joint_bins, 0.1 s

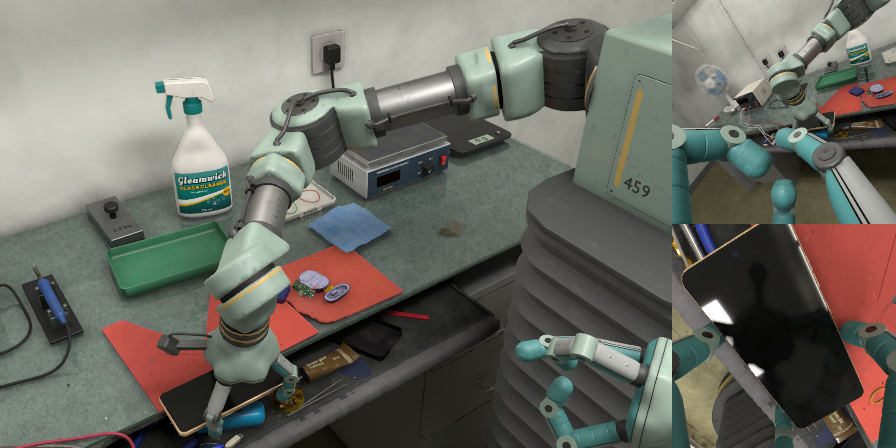R joints 74 34 -91 83 -147 108 -17, 549 -265 2, 2 -24 -97, -83 -54 12, 103, tips 0 -59 147, 52 30 147, -52 30 147. L joints 13 24 0 143 -124 76 -125, 396 72 269, 44 -90 -7, -90 -44 4, 9, tips 0 0 147, 16 -10 108, -16 -9 108. Torso joints 359. Camera 785 351 705, -45 -70 -55, -84 54 0

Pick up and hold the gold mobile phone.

129 127 125 128 127 129 129 181 128 128 128 127 127 128 129 127 128 128 128 128 128 128 128 128 18 128 128 128 128 128 128 128 128 128 128
